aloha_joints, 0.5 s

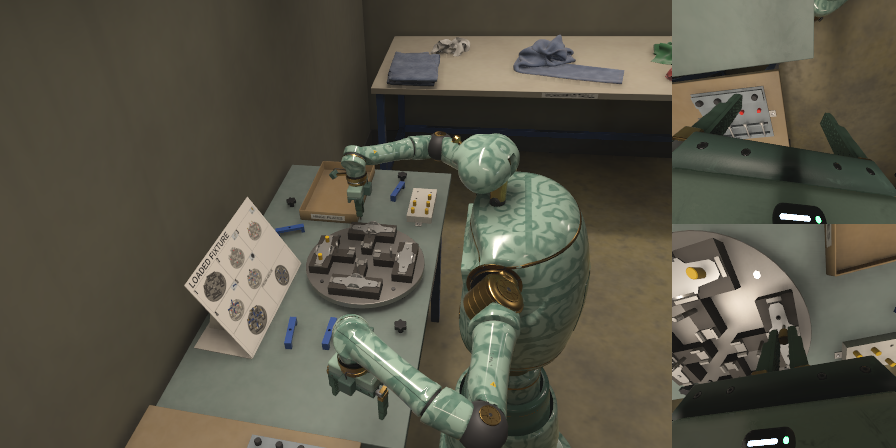R joints 85 56 -74 92 -137 119 -6, 517 -347 958, -2 -1 -100, 0 -100 1, 13. L joints 132 94 -107 121 -133 133 -131, 341 451 1045, 0 0 -100, -94 34 0, 110. Torso joints 302. Base. Camera 106 1190 2126, 25 -76 -61, -97 -24 -9
[2.306, 1.648, -1.874, 2.117, -2.315, 2.315, -2.283, 1.00, 1.486, 0.978, -1.286, 1.606, -2.399, 2.076, -0.098, 0.11, 0.302, 0.000, 0.000, 0.000]

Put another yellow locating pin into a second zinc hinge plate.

[2.307, 1.649, -1.874, 2.117, -2.314, 2.314, -2.283, 1.00, 1.457, 0.950, -1.281, 1.592, -2.404, 2.041, -0.069, 0.00, 0.302, 0.000, 0.000, 0.000]
